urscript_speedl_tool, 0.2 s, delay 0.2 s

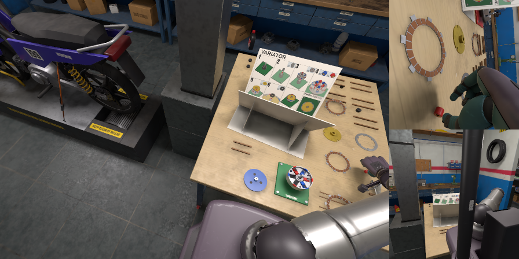R 819 861 317, 55 83 11, -18 0 98, 12, tips 15 28 125, 16 66 126, 6 43 75, -10 40 66, -21 39 59. Base. Camera 908, 0 85 53, 100 0 0

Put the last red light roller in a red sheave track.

speedl(in_tool([-0.002, 0.000, 0.026, -0.02, 0.00, -0.03]), a=5)
rq_move(250)
set_thumb([0.000, 0.006, 0.000])
set_index([0.000, -0.006, 0.001])
set_middle([0.000, 0.000, 0.000])
set_ring([0.000, 0.000, 0.000])
set_little([0.000, 0.000, 0.000])
set_base([0.000, 0.000, 0.00])
